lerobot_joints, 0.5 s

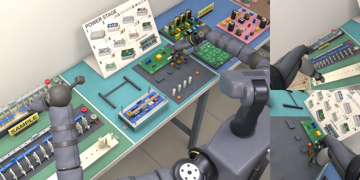R joints 65 52 -64 62 93 -55 -32, 660 -391 32, 0 0 -100, 84 54 0, 21, tips 15 22 124, 15 72 125, 6 44 74, -10 40 66, -21 40 59. L joints 98 67 -59 94 74 -97 30, 539 421 353, 0 0 -100, -99 -17 0, 96, tips 15 12 123, 21 -106 124, 4 -106 125, -13 -107 122, -28 -104 102. Torso joints 629. Base. Camera -208 688 1333, 49 -44 -75, -65 -76 1
{"right_j1.pos": 64.9, "right_j2.pos": 52.2, "right_j3.pos": -63.7, "right_j4.pos": 61.7, "right_j5.pos": 92.9, "right_j6.pos": -55.3, "right_j7.pos": -32.4, "right_grip.pos": 22, "right_thumb_x.pos": 14.9, "right_thumb_y.pos": 21.6, "right_thumb_z.pos": 124.0, "right_index_x.pos": 15.1, "right_index_y.pos": 72.0, "right_index_z.pos": 124.8, "right_middle_x.pos": 6.1, "right_middle_y.pos": 43.7, "right_middle_z.pos": 73.9, "right_ring_x.pos": -9.6, "right_ring_y.pos": 40.2, "right_ring_z.pos": 65.9, "right_little_x.pos": -21.4, "right_little_y.pos": 39.6, "right_little_z.pos": 59.2, "left_j1.pos": 98.0, "left_j2.pos": 66.9, "left_j3.pos": -59.3, "left_j4.pos": 93.6, "left_j5.pos": 74.0, "left_j6.pos": -96.9, "left_j7.pos": 30.4, "left_grip.pos": 100, "left_thumb_x.pos": 15.1, "left_thumb_y.pos": 12.0, "left_thumb_z.pos": 123.1, "left_index_x.pos": 21.1, "left_index_y.pos": -105.7, "left_index_z.pos": 124.2, "left_middle_x.pos": 4.0, "left_middle_y.pos": -106.2, "left_middle_z.pos": 125.3, "left_ring_x.pos": -12.5, "left_ring_y.pos": -106.9, "left_ring_z.pos": 121.5, "left_little_x.pos": -28.1, "left_little_y.pos": -104.4, "left_little_z.pos": 102.2, "t1.pos": 629.0, "forward.pos": 0.0, "left.pos": 0.0, "turn_left.pos": 0.0}

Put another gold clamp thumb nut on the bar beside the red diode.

{"right_j1.pos": 63.4, "right_j2.pos": 51.6, "right_j3.pos": -63.5, "right_j4.pos": 60.8, "right_j5.pos": 93.0, "right_j6.pos": -54.0, "right_j7.pos": -33.5, "right_grip.pos": 22, "right_thumb_x.pos": 14.8, "right_thumb_y.pos": 22.1, "right_thumb_z.pos": 124.0, "right_index_x.pos": 14.9, "right_index_y.pos": 71.6, "right_index_z.pos": 124.8, "right_middle_x.pos": 5.8, "right_middle_y.pos": 43.3, "right_middle_z.pos": 73.6, "right_ring_x.pos": -9.7, "right_ring_y.pos": 40.0, "right_ring_z.pos": 65.4, "right_little_x.pos": -21.2, "right_little_y.pos": 39.5, "right_little_z.pos": 58.6, "left_j1.pos": 98.0, "left_j2.pos": 66.9, "left_j3.pos": -59.3, "left_j4.pos": 93.6, "left_j5.pos": 74.0, "left_j6.pos": -96.9, "left_j7.pos": 30.5, "left_grip.pos": 100, "left_thumb_x.pos": 15.1, "left_thumb_y.pos": 12.0, "left_thumb_z.pos": 123.1, "left_index_x.pos": 21.1, "left_index_y.pos": -105.7, "left_index_z.pos": 124.2, "left_middle_x.pos": 4.0, "left_middle_y.pos": -106.2, "left_middle_z.pos": 125.3, "left_ring_x.pos": -12.5, "left_ring_y.pos": -106.9, "left_ring_z.pos": 121.5, "left_little_x.pos": -28.1, "left_little_y.pos": -104.4, "left_little_z.pos": 102.2, "t1.pos": 629.0, "forward.pos": 0.0, "left.pos": 0.0, "turn_left.pos": 0.0}
